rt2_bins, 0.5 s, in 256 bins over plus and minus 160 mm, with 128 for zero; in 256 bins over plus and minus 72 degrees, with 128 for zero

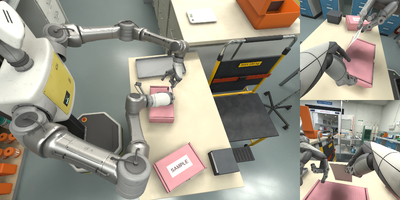R 639 -23 954, 46 46 -76, 89 -27 38, 0, tips 18 45 134, 18 58 135, 7 47 74, -11 45 66. L 646 106 884, -64 -11 -76, -44 86 25, 35, tips 13 -16 134, 16 -86 135, 6 -47 80, -11 -44 71. Base. Camera 482 -462 1728, 5 48 -88, 99 -11 0

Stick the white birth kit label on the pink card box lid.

0 104 133 99 128 128 128 255 128 128 128 128 129 128 128 128 128 128 128 128 128 128 128 128 128 128 169 128 128 128 128 128 128 128 128 128 128 128 128 128 128 128
